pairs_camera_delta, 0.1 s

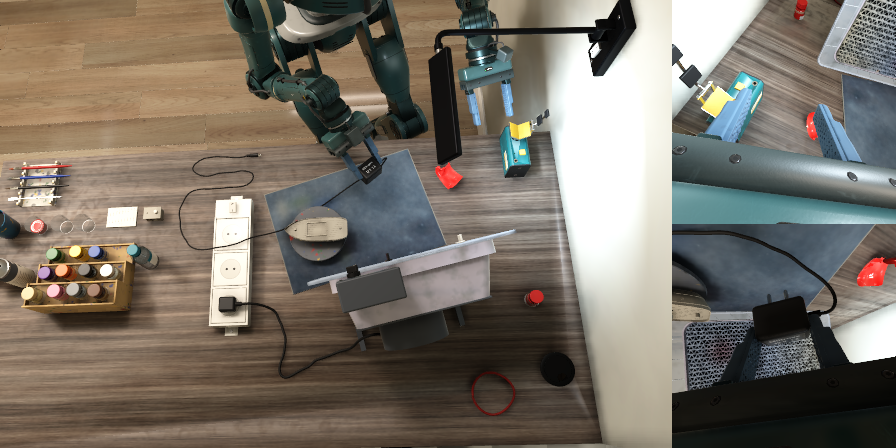R 75 -137 1268, 50 73 47, 76 -63 16, 51. L 363 -251 1236, 26 92 28, -96 28 -2, 68. Base. Camera 2039, -7 -32 -94

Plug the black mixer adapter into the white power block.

R: position x=+0 y=+0 z=+0 rotation rx=-0.1 ry=+0.0 rz=+0.0 grip=-10 | base forward=+0 left=+1 turn_left=-1.3
